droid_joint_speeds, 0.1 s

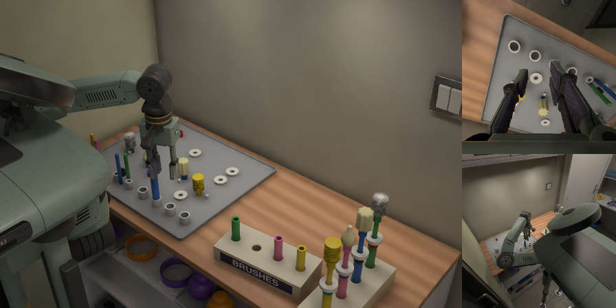R joints -81 107 54 130 53 104 97, 508 47 137, 0 0 -100, -41 91 0, 35. Torso joints 592. Base. Camera -240 -874 993, 60 56 -57, 67 -74 -2

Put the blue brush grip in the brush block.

[-0.27, -0.01, 0.06, -0.04, 0.06, -0.01, 0.33, 0.71, -0.005, 0.000, 0.000, 0.00]
